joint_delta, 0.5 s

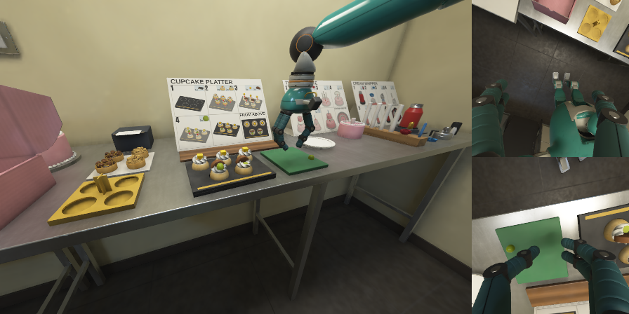R joints 79 97 -82 103 99 -70 -41, 411 -459 82, 0 0 -100, 45 90 0, 33, tips 0 -25 145, 12 25 147, -12 25 147. L joints 118 73 -60 101 -58 115 -25, 382 215 412, -1 -1 -100, 0 -100 1, 126, tips 0 75 145, 12 -74 147, -12 -74 147. Torso joints 468. Base. Head -39 24. Camera 179 -59 232, 71 -58 -41, -63 -77 0

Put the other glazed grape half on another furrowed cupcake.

R438532448392556574463500t500500500i500500500m500500500 L488498495500496494495500 T504 B500500500
